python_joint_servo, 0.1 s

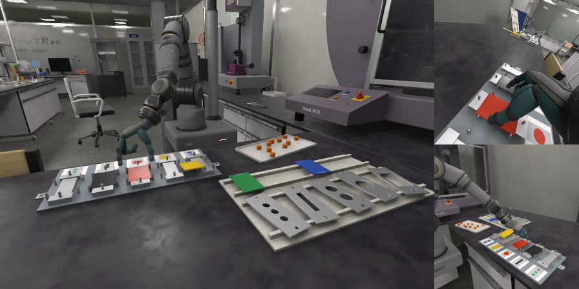R joints 41 15 15 121 101 -27 -41, 454 -263 865, 42 -1 -91, -1 -100 1, 46, tips 13 -1 105, 13 79 105, 6 36 62. Torso joints 459. Base. Camera 1055 -261 1112, -87 34 -35, 37 93 -1
arm.servo_j([0.722, 0.262, 0.270, 2.103, 1.766, -0.476, -0.716])
arm.gripper.move(0.046)
arm.move_thumb(0.013, -0.001, 0.105)
arm.move_index(0.013, 0.079, 0.105)
arm.move_middle(0.006, 0.036, 0.062)
torso.move(0.459)
base.move(0.000, 0.000, 0.000)

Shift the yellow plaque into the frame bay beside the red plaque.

arm.servo_j([0.589, 0.184, 0.336, 2.224, 1.705, -0.578, -0.450])
